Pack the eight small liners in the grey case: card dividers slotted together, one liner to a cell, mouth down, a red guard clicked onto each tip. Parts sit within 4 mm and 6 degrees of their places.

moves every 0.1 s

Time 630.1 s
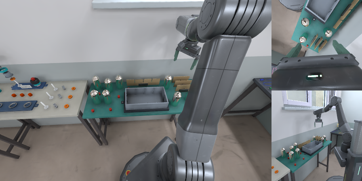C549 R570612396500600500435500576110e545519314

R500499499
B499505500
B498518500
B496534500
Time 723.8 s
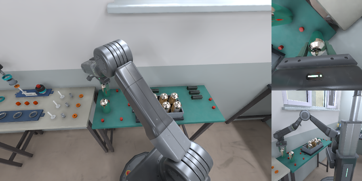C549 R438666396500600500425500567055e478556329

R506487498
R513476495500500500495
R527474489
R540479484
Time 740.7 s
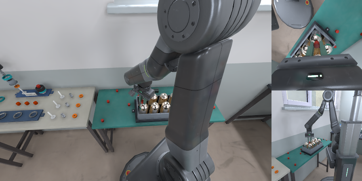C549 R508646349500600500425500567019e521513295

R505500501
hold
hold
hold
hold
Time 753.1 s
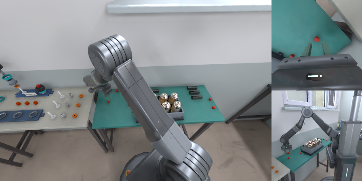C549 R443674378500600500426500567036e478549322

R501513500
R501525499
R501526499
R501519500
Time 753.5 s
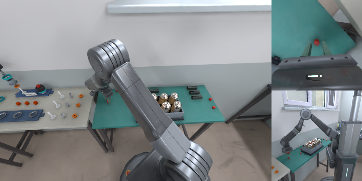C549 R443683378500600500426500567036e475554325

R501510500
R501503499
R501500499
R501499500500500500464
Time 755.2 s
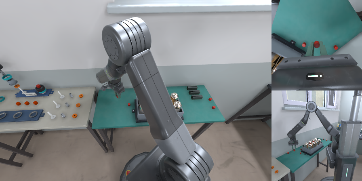C549 R467665375500600500426500567018e490537320

R544470495
R544470495
R545471494
R547475494
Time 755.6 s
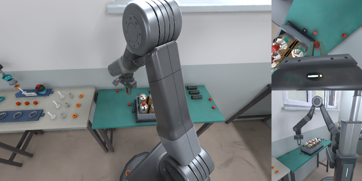C549 R484653373500600500426500567018e505526314

R549480494
R550486494
R552492494
R553496493
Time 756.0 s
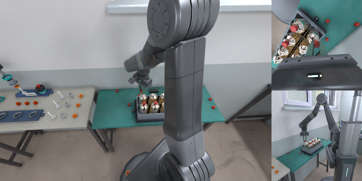C549 R506647371500600500426500567018e518519309

R551497493500500500500
R544498494
R534499496
R519499498
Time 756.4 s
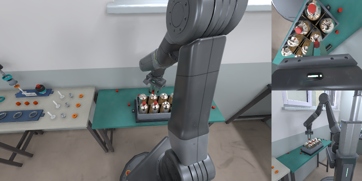C549 R525646368499600500426500567018e526517308

hold
hold
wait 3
R500500499
R500500498
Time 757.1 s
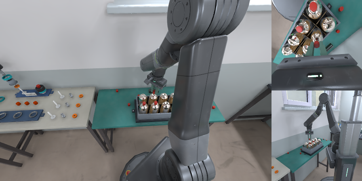C549 R526646368500600500426500567018e527517308

hold
R500499499
hold
hold
R500504500
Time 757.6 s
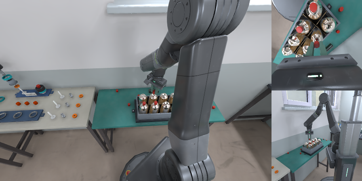C549 R526646368500600500426500567018e527517308

R500508500
R500508500
R501507499
R501508499
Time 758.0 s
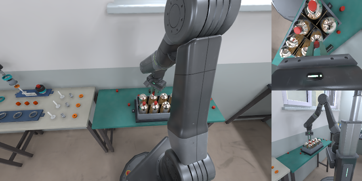C549 R526650368500600500426500567018e526518310

R500509499
R500508499
R500510499
R500511499
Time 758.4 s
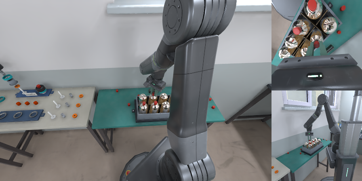C549 R526651369500600500426500567018e525519313

hold
hold
R501506499
R501502499499500500518
R501501499
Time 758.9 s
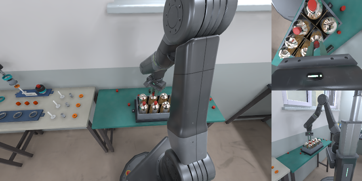C549 R526651368500600500426500567018e526519312

hold
hold
R500497499
R500484499
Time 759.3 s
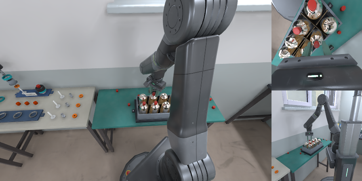C549 R526650368500600499426500567036e526519311

R497472502501499500500
R486472513501498500500
R474478525500497500500
R467489532499497500500
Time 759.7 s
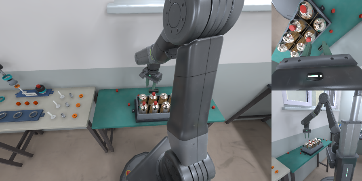C549 R518639376500600500423500564036e525517308

R466499533500497500500
R468512530500497500500
R473523526500497501500
R483536517501497501500
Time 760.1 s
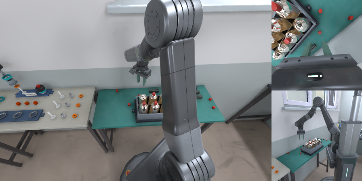C549 R506645388500600499421501561036e517525319

R492546508501497501500
R495549503501497500500
R496547503500497500500
R498540502
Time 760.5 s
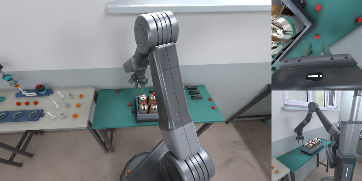C549 R503668391500600499418501557036e510536331

R500531501501499501500
R500516499
hold
R500499499
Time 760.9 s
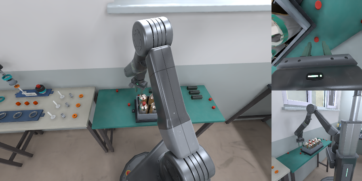C549 R502674391499600500418500557036e509541336

hold
R501502499
R501513499
R501524499
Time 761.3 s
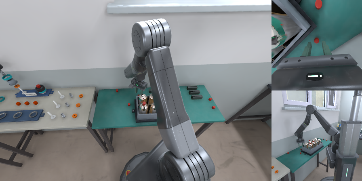C549 R502678391500600500418500557036e508543337

R501525499
R501519499
R500510499
hold
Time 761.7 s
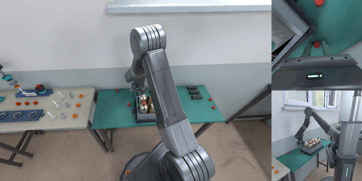C549 R502686391500600500418500557036e506548341

hold
R501499500500500500464
hold
hold
hold
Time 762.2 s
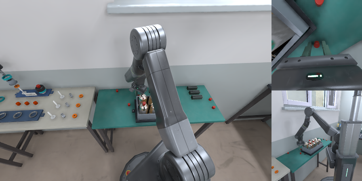C549 R503686391500600500418500557026e506548341

hold
hold
R500497499
R502484498
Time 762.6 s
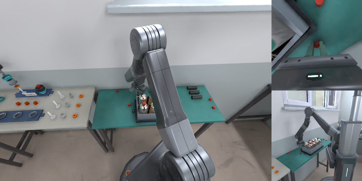C549 R503684391500600500418500557018e506548341

R504469497
R507457495
R510451494
R514450493
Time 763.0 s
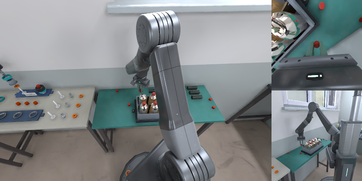C549 R505668389499600500418499557018e512536332

R518454490
R527461485
R535468481
R541475478
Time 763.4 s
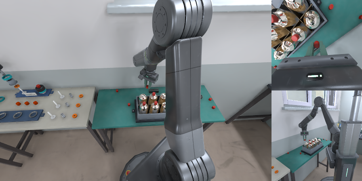C549 R519649382499600500418499557018e521524319

R543482477
R545491476
R545498476
R539501479
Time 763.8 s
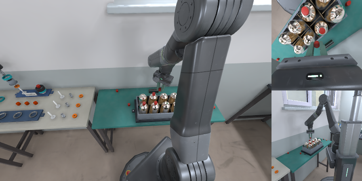C549 R538645372499600500418499557018e531518311

R530501484500500499500
R516501491
hold
R500500499
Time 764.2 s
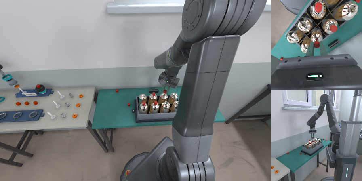C549 R544646369500600500418500557018e534517309

hold
hold
R500503499
R500507499
R501508499
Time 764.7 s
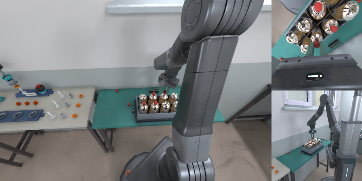C549 R544648369500600500418500557018e534518311

R501508498
R500508498
R500508499
R500508499
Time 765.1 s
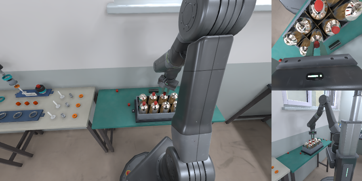C549 R544651369500600500418500557018e534519313

R500510499
hold
R500510499
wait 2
R500506499
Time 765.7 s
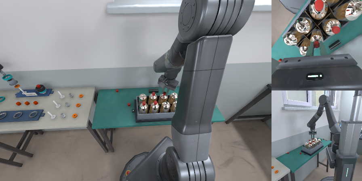C549 R544651370500600500417500556018e534519314

R500502499499500500518
R500501499
hold
hold
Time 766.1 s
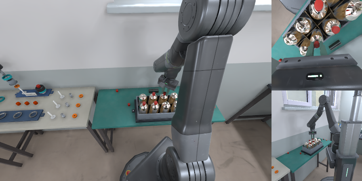C549 R544651369500600500417500556018e534519313

hold
hold
R500496499
R499484499501499500500
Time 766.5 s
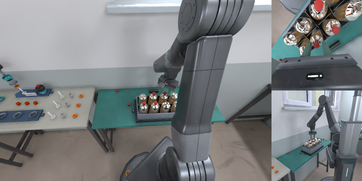C549 R544651369500600499417500556036e534519313

R495471501501498500500
R479471508502496500500
R463479515503494500500
R454491518503493500500
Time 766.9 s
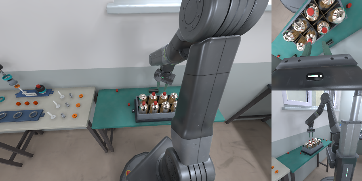C549 R535640373500600503414499551036e531516306

R452500519503492500500
R453511519503492500500
R455519518503492500500
R456522517503492499500
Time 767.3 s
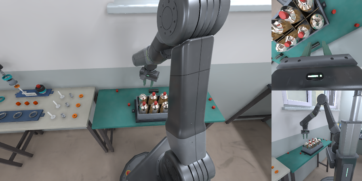C549 R517643380501600506409498542036e521520312

R457522517504493499500
R457523517504493500500
R457523517503492500500
R456523518503492499500
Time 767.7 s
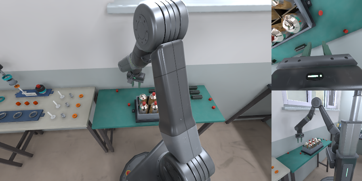C549 R495654389501599511404498529036e509529321

R456523518504492499500
R457522517504492500500
R457522517503493500500
R457522518503493499500
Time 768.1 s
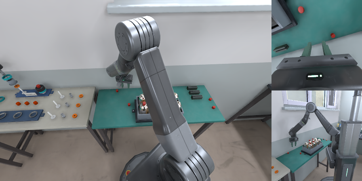C549 R475665398501599516402498518036e496540328

R458522517503493499500
R464519514503493499500
R472514511503495499500
R485507506
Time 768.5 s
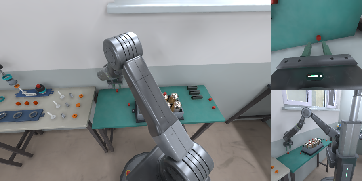C549 R458673404502598520400500508036e485552331

hold
R501499500500499501500
hold
R501499499500500500500
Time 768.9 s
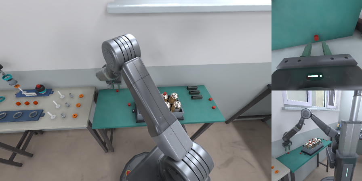C549 R457674405502598521400500507036e485553332

R501499499
R501501500
R502513501
R503524501
R502525501
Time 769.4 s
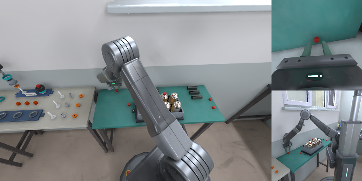C549 R458680405502598521400500507036e483556334

R501519500
R501510499
R501503499
hold
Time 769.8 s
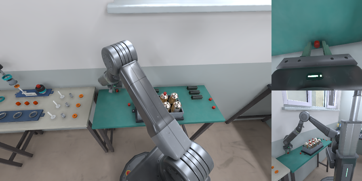C549 R458685405502598521400500507036e482560336

R500499500500500500464
hold
hold
hold
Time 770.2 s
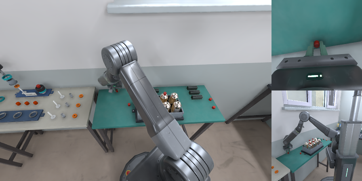C549 R458685405502598521400500507019e482560336

hold
hold
R502497499
R505487496
R509475493
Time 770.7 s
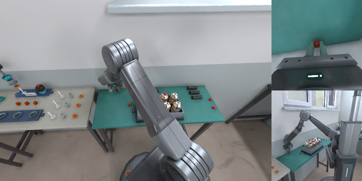C549 R458683405502598521400500507019e483558334

R518468486
R527466480
R530465478
R530466478
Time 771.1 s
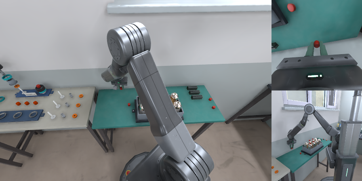C549 R470666396501598521400500507019e491542327

R530466478
R530466478
R530466477
R531467477
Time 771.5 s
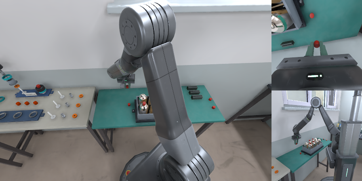C549 R483651386501598521400500507019e503528316

R534474475
R537483473
R539492471
R539498471
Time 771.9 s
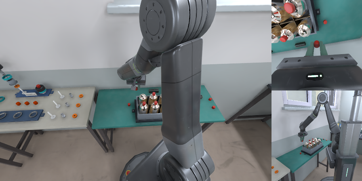C549 R499645374501598521400500507019e514518305

R534501475
R526501481
R514501489
hold
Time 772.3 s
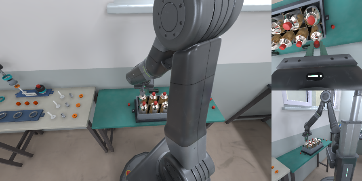C549 R508645367502598521400500507019e519515300

hold
hold
R501504500
R501508500
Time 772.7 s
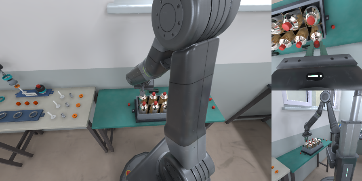C549 R508647368502598521400500507019e519515301

R501509500
R501507500
R501508500
R501508500
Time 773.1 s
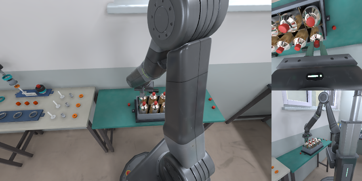C549 R508650368502598521400500508019e517517304

R500508500
R501510500
hold
hold
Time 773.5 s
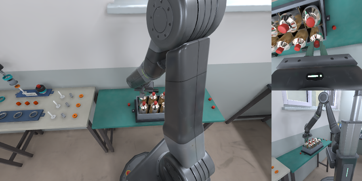C549 R508651368502598522400500507019e517517305

R501506500
R500501499499500500517
hold
R501500499
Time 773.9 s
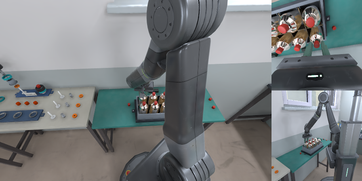C549 R508651367502598521400500507036e517517304

hold
R500496499
R499483500499501501500
R494470500498502501500
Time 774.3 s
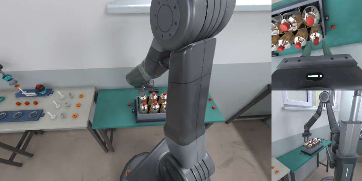C549 R508646368501598520400500509036e518516302

R477471502496504501500
R459480505494506501500
R450496506493506501500
R452512505493506501500
